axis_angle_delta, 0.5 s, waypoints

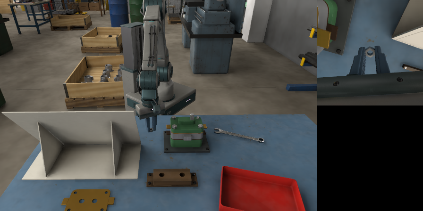R 301 -350 70, 1 0 -100, -41 -91 0, 16. Base. Camera 837 -902 635, -57 64 -51, 75 66 -1

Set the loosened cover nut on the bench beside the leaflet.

position: -2.7 -0.6 -5.6; rotation: 0.00 0.01 -1.00 24.3; gripper: 0.0
